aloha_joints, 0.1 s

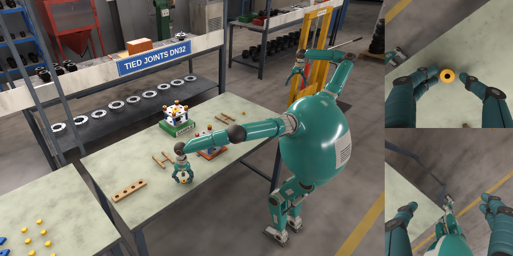R joints 30 123 -3 111 123 -87 156, 367 -412 221, 0 0 -100, -66 -75 1, 121, tips 0 -70 145, 12 68 146, -12 68 147. L joints 60 108 -82 62 -53 65 16, 310 742 21, 0 1 -100, 58 81 1, 40, tips 0 29 145, 12 -28 146, -12 -28 147. Torso joints 440. Base. Camera -565 1326 1111, 65 -50 -57, -63 -77 -5
[1.047, 1.889, -1.437, 1.084, -0.918, 1.134, 0.288, 0.32, 0.000, 0.029, 0.145, 0.012, -0.028, 0.146, -0.012, -0.028, 0.147, 0.526, 2.140, -0.050, 1.935, 2.138, -1.524, 2.722, 0.96, 0.000, -0.070, 0.145, 0.012, 0.068, 0.146, -0.012, 0.068, 0.147, 0.440, 0.000, 0.000, 0.000]

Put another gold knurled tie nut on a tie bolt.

[1.041, 1.883, -1.440, 1.078, -0.913, 1.126, 0.283, 0.32, 0.000, 0.029, 0.145, 0.012, -0.028, 0.146, -0.012, -0.028, 0.147, 0.525, 2.140, -0.049, 1.935, 2.138, -1.524, 2.722, 0.95, 0.000, -0.069, 0.145, 0.012, 0.068, 0.147, -0.012, 0.068, 0.147, 0.440, 0.000, 0.000, 0.000]
